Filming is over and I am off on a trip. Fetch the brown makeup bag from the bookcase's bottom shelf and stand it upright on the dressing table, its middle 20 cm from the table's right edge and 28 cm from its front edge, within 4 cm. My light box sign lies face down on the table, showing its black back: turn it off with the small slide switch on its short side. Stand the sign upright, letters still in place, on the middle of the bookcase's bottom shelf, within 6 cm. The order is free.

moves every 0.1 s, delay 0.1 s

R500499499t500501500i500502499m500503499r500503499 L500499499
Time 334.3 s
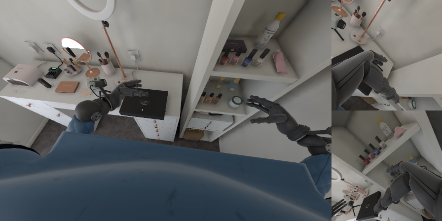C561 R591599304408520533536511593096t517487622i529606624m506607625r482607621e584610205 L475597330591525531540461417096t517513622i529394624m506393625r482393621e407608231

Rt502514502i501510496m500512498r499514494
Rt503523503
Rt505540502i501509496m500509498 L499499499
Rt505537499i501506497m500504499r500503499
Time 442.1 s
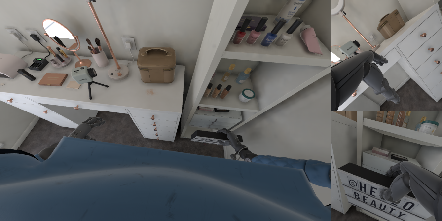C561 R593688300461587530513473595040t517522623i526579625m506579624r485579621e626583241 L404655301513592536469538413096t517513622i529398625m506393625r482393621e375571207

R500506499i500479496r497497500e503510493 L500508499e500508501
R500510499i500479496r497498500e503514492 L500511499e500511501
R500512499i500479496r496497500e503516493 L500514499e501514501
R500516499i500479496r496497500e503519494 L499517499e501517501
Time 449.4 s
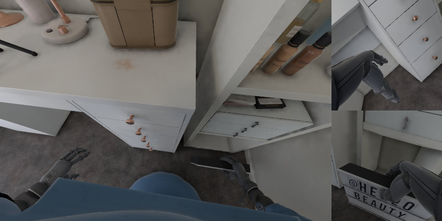C562 R587684256461587529513474596040t518522623i526579625m506578624r485579621e623581193 L398651257513593536469538413096t517513622i529398625m506393625r482393621e381554177

Ri501479496r496498500
Ri501479496r496498500
Ri501479496r496498500
Ri501479496r496498500
Ri501479496r496498500
Ri501479496r496498500
Ri501479496r496498500
Ri501479496r496498500
Ri501479496r496498500
Ri501479496r496498500
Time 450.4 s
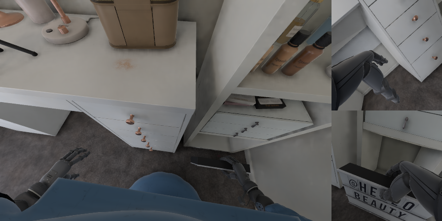C562 R587684256461587529513474596040t518522623i526579625m506578624r485579621e623581193 L398651257513593536469538413096t517513622i529398625m506393625r482393621e381554177

Ri501479496r496498500
Ri501479496r496498500
Ri501479496r496498500
Ri501479496r496498500
Ri501479496r496498500
Ri501479496r496498500
Ri501479496r496498500
Ri501479496r496498500
Ri501479496r496498500
Ri501479496r496498500
Rt505537486i501479496r496498500
Ri501479496r496498500
Ri501479496r496498500
Ri501479496r496498500
Ri501479496r496498500
Ri501479496r496498500
Ri501479496r496498500
Ri501479496r496498500
Ri501479496r496498500
Ri501479496r496498500
Ri501479496r496498500
Ri501479496r496498500
Ri501479496r496498500
Ri501479496r496498500
Ri501479496r496498500
Ri501479496r496498500
Ri501479496r496498500
Ri501479496r496498500
R501497502i501479496r496498500
R502497510i501479496r496498500
R503497520i501479496r496498500
R504497531502500499500i501479496r496498500
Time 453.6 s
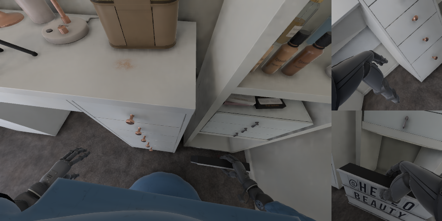C562 R588684261461587529513474596040t518522623i526579625m506578624r485579621e623582195 L398651257513593536469538413096t517513622i529398625m506393625r482393621e381554177

R506497537i501479496r496498500
R507496539i501479496r496498500
R506497539501500500500i501479496r496498500
R505497538502500500500i501479496r496498500
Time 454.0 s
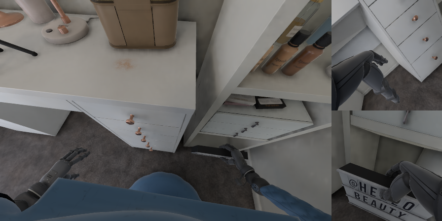C562 R590684277461587531513472595040t518522623i526579625m506578624r485579621e622586203 L398651257513593536469538413096t517513622i529398625m506393625r482393621e381554177

R506497537i501479496r496498500
R505497535i501479496r496498500
R505498533i501479496r496497500
R505498531i501479496r496497500
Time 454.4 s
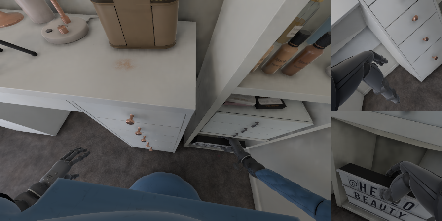C562 R593685293461587531513471595040t518522623i526579625m506578624r485578621e620589213 L398651257513593536469538413096t517513622i529398625m506393625r482393621e381554177

R504499529i501479496r496497500
R504499527i501479496r496497500
R504499526i501479496r496497499
R504498523i501479496r496497499
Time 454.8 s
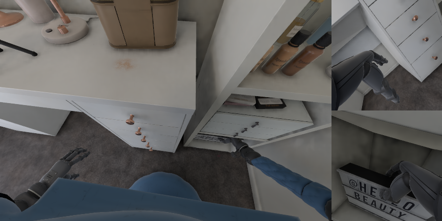C562 R594686306461587531513471595040t518522623i526579625m506578624r485578621e617591223 L398651257513593536469538413096t517513622i529398625m506393625r482393621e381554177

R503497517i501479496r496498500
R502497508i501479496r496498500
R500497502i501479496r496498500
Ri501479496r496498500
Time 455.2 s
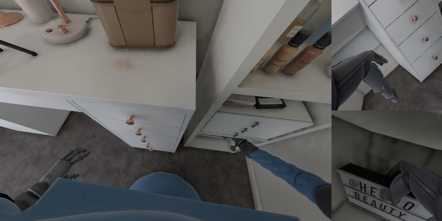C562 R595686310461587531513471595040t518522623i526579625m506578624r485578621e616591227 L398651257513593536469538413096t517513622i529398625m506393625r482393621e381553177

Ri501479496r496498500
Ri501479496r496498500
Ri501479496r496498500
Ri501479496r496498500
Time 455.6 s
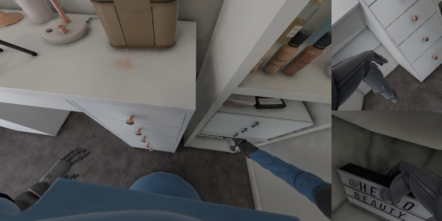C562 R595686310461587531513471595040t518522623i526579625m506578624r485578621e616591227 L398651257513593536469538413096t517513622i529398625m506393625r482393621e381553177

R501498500500500500500i501479496r496498500
R501499500i501479496r496498500
R500500501500500500500i501479496r496498500
R500501501i501479496r496498500
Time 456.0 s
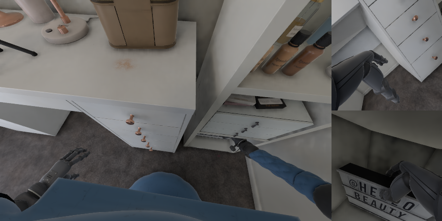C562 R595687311461587531513472595040t518522623i526579625m506578624r485578621e615591228 L398651257513593536469538413096t517513622i529398625m506393625r482393621e381554177

R500501501500500500500i501479496r496498500
R500501500i501479496r496498500
R500501501500500500500i501479496r496498500
R500501501i501479496r496498500
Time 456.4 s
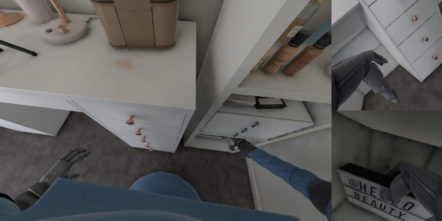C562 R595689311461587530513473595040t518522623i526579625m506578624r485579621e614592230 L398651257513593536469538413096t517513622i529398625m506393625r482393621e381554177

R500501501500500500500i501479496r496498500
R500502500i501479496r496498500
R500497498i501479496r496498500
Ri501479496r496498500
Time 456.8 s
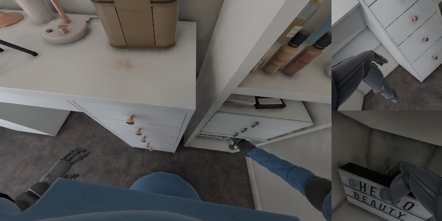C562 R595689312461587530513473596040t518522623i527580625m506579624r485579621e614592231 L398651257513593536469538413096t517513622i529398625m506393625r482393621e381554177

Ri501479496r496498500
Ri501479496r496497500
Ri501479496r496497500
Ri501479496r496497500
Ri501479496r496497499
Ri501479496r496497499
Ri501479496m500487496r496498500
R500499499t500501500i501512500m500513500r499513500
Rt500499500i501509501m500517501r498517500
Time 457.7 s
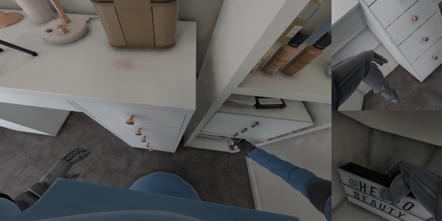C562 R595689311461587530513473595042t518523623i527581625m506580624r484581621e613593231 L398651257513593536469538413096t517513622i529398625m506393625r482393621e381554177

Rt500499500i502518498m500518501r498517499
Ri502518497m500518499r498517498
Ri502517496m500518498r498517496
Ri502517494m500518496r498517495
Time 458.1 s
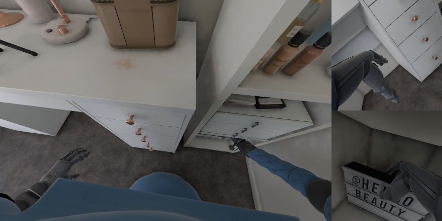C562 R595689311461587530513473595066t518522623i529605623m506605624r482604619e613593231 L398651257513593536469538413096t517513622i529398625m506393625r482393621e381554177

Ri502517493m500518495r498517494
Ri502516492m500517494r498516492
Ri502515491m500517492r498516491
Ri501510493m500516492r498515490
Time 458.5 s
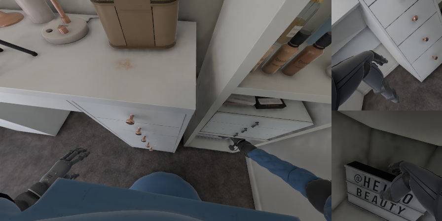C562 R595689311461587530513473595087t518522623i531624614m506627617r480625611e613593231 L398651257513593536469538413096t517513622i529398625m506393625r482393621e381554177

Ri501510492m500512493
Ri501509492m500508496r499507495
Ri501508492m500506497r499505497
Ri501508491m500505497r500504497
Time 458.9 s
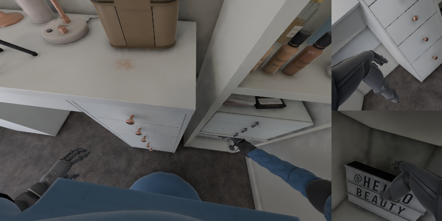C562 R595689311461587530513473595096t518522623i533636604m506641610r479637603e613593231 L398651257513593536469538413096t517513622i529398625m506393625r482393621e381554177

Ri501506493m500505497r500504497
R499498500m500505497r500504497
hold
R499498500i500501499m500504497r500503497
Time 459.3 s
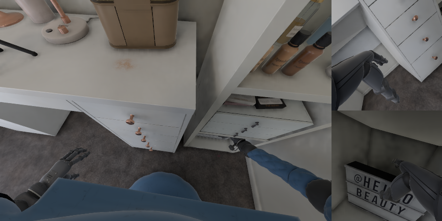C562 R595689311461587530513473595096t518522623i533642597m506647606r478642599e613593231 L398651257513593536469538413096t517513622i529398625m506393625r482393621e381554177

Rm500504497
Rm500504497
Rm500504497
Rm500502498
hold
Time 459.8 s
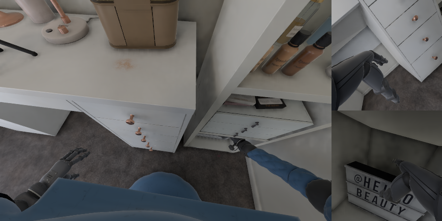C562 R595689311461587530513473595096t518522623i533643596m506653602r478644597e613593231 L398651257513593536469538413096t517513622i529398625m506393625r482393621e381554177

hold
hold
hold
Rt500501500
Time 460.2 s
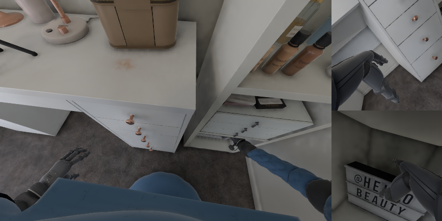C562 R595689311461587530513473595096t518521623i533643596m506653601r478644597e613593231 L398651257513593536469538413096t517513622i529398625m506393625r482393621e381554177

hold
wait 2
R499497496502500499500
R499496491504500498500
R498494486506501498500
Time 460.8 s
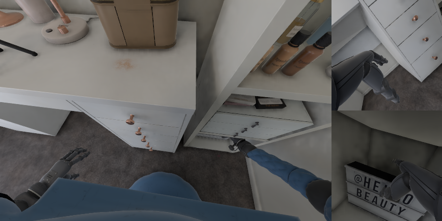C562 R595689310462587532513471595096t518522623i533643596m506653601r478644597e614593228 L398651257513593536469538413096t517513622i529398625m506393625r482393621e381554177

R498494483507501497500
R497495476506501496500
R496495470505501496500
R494495465504502496500
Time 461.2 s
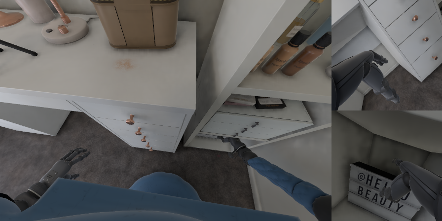C562 R594687302467586540512462592096t518522623i533643596m506653601r478644597e615594215 L398651257513593536469538413096t517513622i529398625m506393625r482393621e381554177

R493495462504502495500
R492496458503502495500
R490496456502502495500
R488495454501502496500e497493465
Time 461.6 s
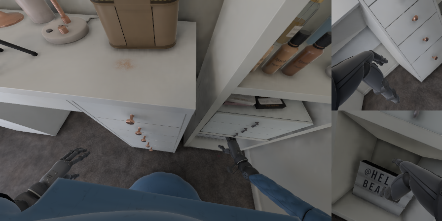C562 R591686285475586545512457589096t518522623i533643596m506653601r478644597e614593198 L398651257513593536469538413096t517513622i529398625m506393625r482393621e381554177

R488495453501502496500e497492468
R490496459501502496500e496493473
R491498468500501497500
R495498484
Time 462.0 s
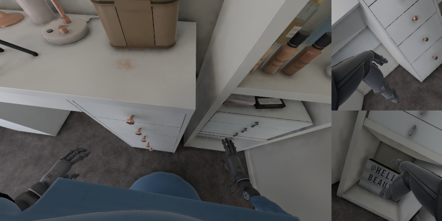C562 R587684266482587546512455589096t518522623i533643596m506653601r478644597e612590186 L398652257513593536469538413096t517513622i529398625m506393625r482393621e381554178

R498499495
hold
hold
hold
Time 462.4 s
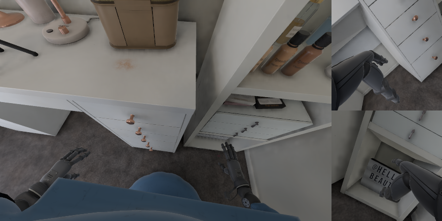C562 R586684264482587546512455589096t518522623i533643596m506653601r478644597e612590185 L398652257513593536469538413096t517513622i529398625m506393625r482393621e381554178

hold
hold
hold
hold
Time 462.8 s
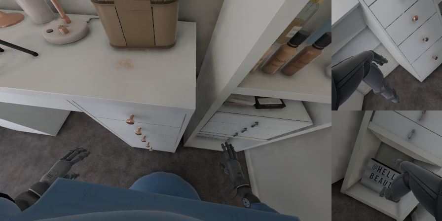C562 R586684264482587546512455589096t518522623i533643596m506653601r478644597e612590185 L398652257513593536469538413096t517513622i529398625m506393625r482393621e381554178

hold
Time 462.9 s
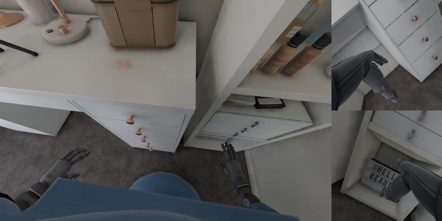C562 R586684264482587546512455589096t518522623i533643596m506653601r478644597e612590185 L398652257513593536469538413096t517513622i529398625m506393625r482393621e381554178

hold
hold
hold
hold
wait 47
done
